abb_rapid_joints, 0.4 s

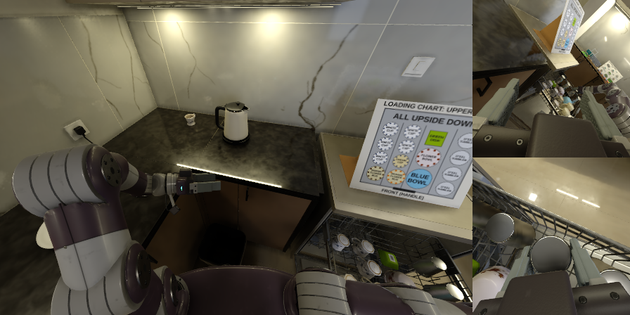R joints 99 85 0 48 -136 -24 114, 22 -843 662, 21 -52 -83, -94 -35 -1, 56. L joints 21 3 26 121 -102 -85 62, 372 75 1028, 23 -96 -19, -79 -29 53, 94. Torso joints 585. Base. Head 0 43. Camera 23 -3 1466, 73 0 -68, 0 -100 0
T_ROB_R: MoveAbsJ [98.8,84.5,-0.4,47.9,-136.0,-24.0,114.0], vmax, fine, tool0;
T_ROB_R: g_MoveTo 55.6;
T_ROB_L: MoveAbsJ [21.3,3.1,26.4,121.1,-102.1,-84.6,62.1], vmax, fine, tool0;
T_ROB_L: g_MoveTo 94.0;
Set_torso [584.9];
Set_base [0.0,0.0,0.0];
Set_head [0.0,43.0];

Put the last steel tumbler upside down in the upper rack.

T_ROB_R: MoveAbsJ [98.8,87.5,-0.2,45.3,-134.3,-23.1,112.4], vmax, fine, tool0;
T_ROB_R: g_MoveTo 45.9;
